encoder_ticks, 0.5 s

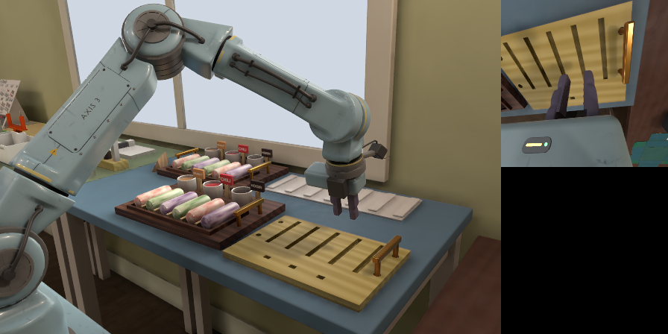R joints 3 42 -48 93 34 64 92, 563 -296 104, 26 0 -96, 1 -100 0, 22. Torso joints 487. Base. Camera -89 -627 415, 72 63 -29, 65 -76 -5
2085,2530,1503,3106,2438,2777,3089,22,487,0,0,2048

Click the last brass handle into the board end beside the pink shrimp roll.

2211,2609,1536,2996,2445,2817,3039,22,487,0,0,2048
